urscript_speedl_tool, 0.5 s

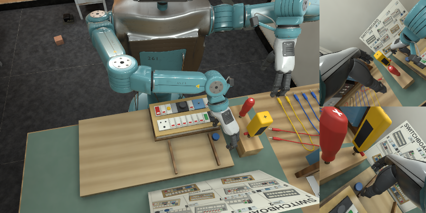R 230 754 339, -1 100 1, 50 1 -87, 76, tips 15 2 125, 21 92 126, 4 92 125. L 349 574 445, 0 100 0, -10 0 100, 90, tips 15 6 125, 21 -99 125, 4 -99 125. Camera 854, 0 86 52, 100 0 0

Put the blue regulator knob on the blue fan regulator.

speedl(in_tool([0.001, 0.004, 0.011, 0.00, 0.00, 0.00]), a=5) # right
rq_move(55) # right
set_thumb([0.000, 0.000, 0.000]) # right
set_index([0.000, 0.000, 0.000]) # right
set_middle([0.000, 0.000, 0.000]) # right
speedl(in_tool([0.000, 0.000, 0.000, 0.00, 0.00, 0.00]), a=5) # left
rq_move(16) # left
set_thumb([0.000, 0.000, 0.000]) # left
set_index([0.000, 0.000, 0.000]) # left
set_middle([0.000, 0.000, 0.000]) # left
